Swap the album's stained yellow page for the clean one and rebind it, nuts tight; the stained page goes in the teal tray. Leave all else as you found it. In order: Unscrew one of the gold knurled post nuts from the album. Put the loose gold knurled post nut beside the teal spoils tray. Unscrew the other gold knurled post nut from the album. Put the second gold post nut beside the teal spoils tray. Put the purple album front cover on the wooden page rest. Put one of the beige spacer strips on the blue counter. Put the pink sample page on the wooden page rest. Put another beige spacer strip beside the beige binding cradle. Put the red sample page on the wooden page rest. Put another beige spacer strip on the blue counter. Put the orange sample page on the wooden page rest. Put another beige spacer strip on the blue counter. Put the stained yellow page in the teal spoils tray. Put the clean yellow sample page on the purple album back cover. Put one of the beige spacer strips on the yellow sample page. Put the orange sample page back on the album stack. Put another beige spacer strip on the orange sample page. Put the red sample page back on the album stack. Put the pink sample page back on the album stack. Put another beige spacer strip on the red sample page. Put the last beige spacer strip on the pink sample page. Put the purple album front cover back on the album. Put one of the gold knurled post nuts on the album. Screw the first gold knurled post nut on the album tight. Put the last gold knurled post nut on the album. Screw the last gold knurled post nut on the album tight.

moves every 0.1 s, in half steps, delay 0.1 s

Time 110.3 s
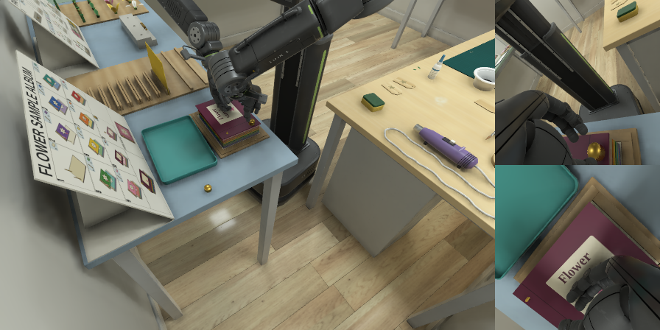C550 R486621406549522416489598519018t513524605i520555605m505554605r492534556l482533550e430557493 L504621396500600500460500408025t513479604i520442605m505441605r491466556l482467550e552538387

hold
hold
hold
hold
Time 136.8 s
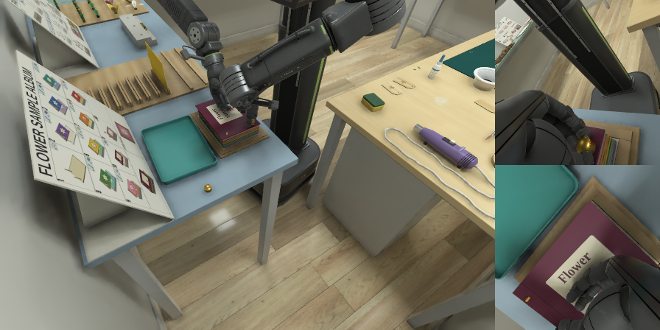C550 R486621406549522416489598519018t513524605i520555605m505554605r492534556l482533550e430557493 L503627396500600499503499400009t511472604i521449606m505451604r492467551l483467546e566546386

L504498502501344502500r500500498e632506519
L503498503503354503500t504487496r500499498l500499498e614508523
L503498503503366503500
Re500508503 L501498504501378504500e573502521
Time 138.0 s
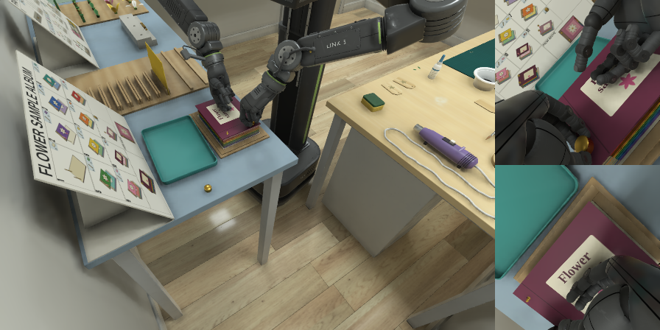C550 R486621406549522416489598519018t513524605i520555605m505555605r492534556l482533550e430557493 L505627396503600501588497548008t510471604i520449605m505451605r491465547l482465543e592552392

L492496506495392504500e404512474
L491498508497418503500e383456471
Rm500509501 L492498506498430501500t507487496e359410473
L494498502497436500500t506488496i498508498e351388485
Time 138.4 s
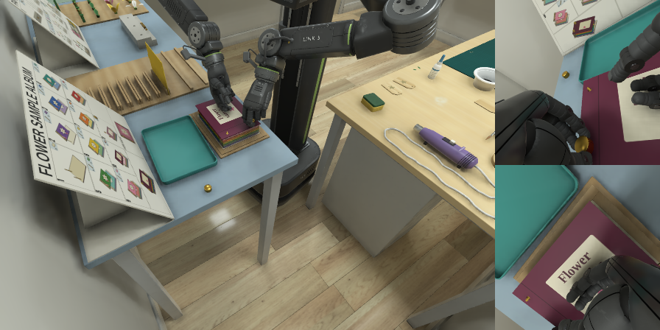C550 R486621406549522416489598519018t513524605i520555605m505555605r492534556l482533550e430557493 L504627397500600501540499591009t510471604i520449605m504450605r491464547l482464542e578555388

L497496500497450497500t502495499i499503499m500504499e380410497
L499496498t499501500i500499500m500502500
L499496498499520498500t499502500i500498500m500501500
Rm501509501 L500498500500576500500t500502500i500498500m500500499e575500502
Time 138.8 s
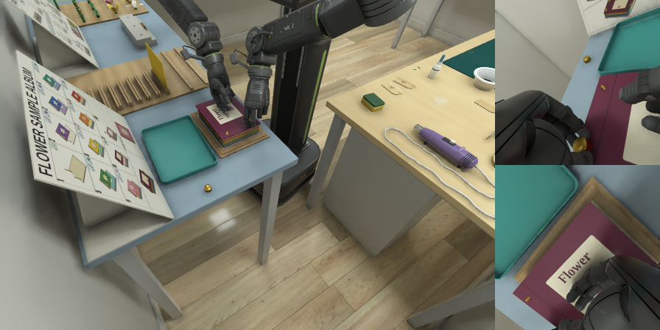C550 R486621406549522416489598519018t513524605i520555605m505554605r492534556l482533550e430557493 L503627397500600500512500599012t510472604i520448605m504448606r491464547l482464542e559540386

L501500502500620500500t500502500i500497500m500499499e643528507
L503500503500644500500t500503500i500496500m500497500e674544520
Re500512506 L506498500498650501500t501505500i500495500m501494500r500501504l500501503e668550533
L506498498497650503500t502504500i500495500m501494500r500501503e629532534
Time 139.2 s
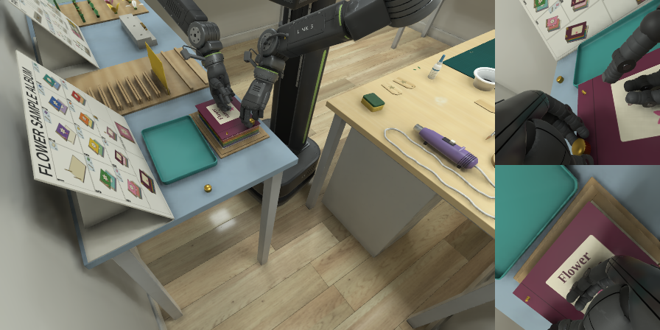C550 R486621406549522416489598519018t513524605i520555605m506554605r492534556l482533550e429557493 L503627397501600502560498580017t510475604i520446605m504446605r491464547l482464542e575543387

L505498496498636504500t502503500i500496500m501494500r500502506l500501504
L500498494500614506500m501496500r500500503l501502503
L496498495501596507500m501498500r500500503l501502503e483458496
L495496494500584506500r500500502l501501502e478474493
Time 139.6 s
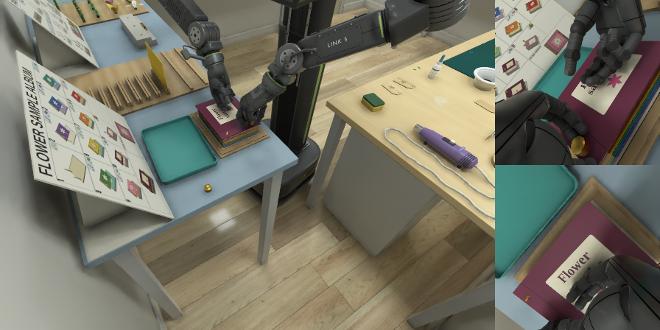C550 R486621406549522416489598519018t513524605i520555605m506555605r492534556l482533550e430557494 L505627397503600500599497516026t512479604i519441605m505440605r492466552l482466547e590545391

Rm500509501 L496498493500584503500i501499500m501500500r500501502e484508493
Re498510504 L496498495500592503500i501500500m500501500l500500501e485534495
L496496501503602503500i500501500m499502500r500500501l500500501
L497496503503618503500l500500501
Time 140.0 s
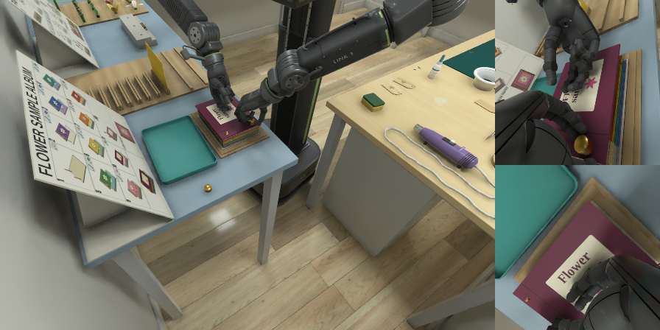C550 R486621406549522416489598519018t513524605i520555605m505554605r492534556l482533550e430557493 L504627395502600499593498462027t512480604i520440605m506440605r492466555l482467549e587545390

L495496504504634502500i500502500
L495496504504646502500e390518478
L494496505504654502500t500499500i500500501
L495496504503656500500t500496500i500504500m500504500e367498489
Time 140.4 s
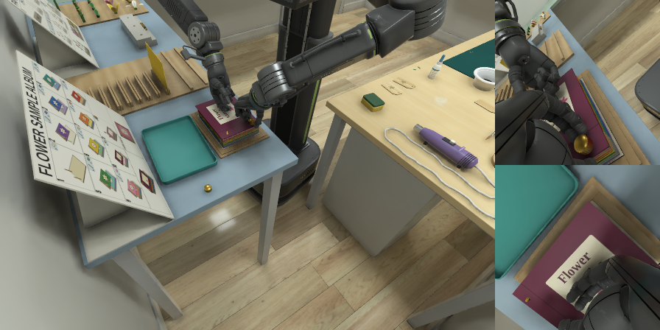C550 R486621406549522416489598519018t513524605i520555605m505554605r492534556l482533550e430557493 L504627395500600499544499410025t512480604i520442605m505441605r492466555l482467550e573549387

L495498504500656500500i500505500e358482497
L497498503499622498500t500496500i500506500m500504500e381468502
L498498501499576498500t500496500i500505500m500504500
Lt500496500m500504500
